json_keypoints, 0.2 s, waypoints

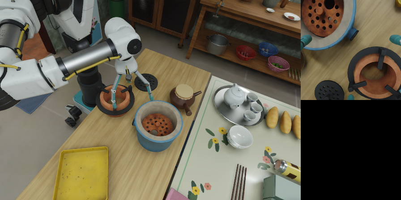R 472 -150 936, 16 2 -99, -95 -25 -16, 170, tips 0 -91 199, 79 45 199, -79 46 199. Camera 750 -540 1539, -26 55 -80, 84 53 9
{"arm": {"points": [453.4, -151.6, 1054.3, 563.0, -125.7, 950.7, 381.8, -173.7, 920.9], "thumb": [0.0, -91.4, 199.3], "index": [79.0, 45.5, 199.2], "middle": [-79.1, 45.7, 199.1]}}

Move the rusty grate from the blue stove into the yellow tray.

{"arm": {"points": [505.3, -158.8, 1076.9, 627.3, -141.7, 986.3, 446.9, -171.4, 936.1], "thumb": [0.0, -91.8, 199.3], "index": [78.9, 45.4, 199.2], "middle": [-79.1, 45.6, 199.2]}}
